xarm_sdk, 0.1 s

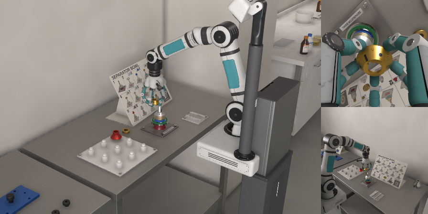R 540 32 1043, 0 1 -100, 100 -3 0, 53, tips 0 -34 146, 33 -11 146, 21 28 146, -20 28 146, -33 -11 146. Base. Camera -699 1648 2007, 54 -72 -44, -80 -60 1
arm.set_servo_cartesian([539.9, 31.7, 1042.6, 179.8, -0.4, 88.1])
arm.set_gripper_position(287)
arm.move_thumb(0.0, -34.3, 145.8)
arm.move_index(32.6, -10.8, 146.0)
arm.move_middle(20.6, 28.3, 145.6)
arm.move_ring(-20.5, 28.2, 146.0)
arm.move_little(-32.8, -10.7, 145.7)
base.move(0.0, 0.0, 0.0)

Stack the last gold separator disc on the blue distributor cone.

arm.set_servo_cartesian([533.9, 3.3, 1038.7, 180.3, -0.1, 89.6])
arm.set_gripper_position(207)
arm.move_thumb(0.0, -25.4, 142.5)
arm.move_index(18.6, -6.0, 140.6)
arm.move_middle(11.6, 18.3, 141.6)
arm.move_ring(-11.1, 16.0, 140.7)
arm.move_little(-20.8, -6.7, 141.7)
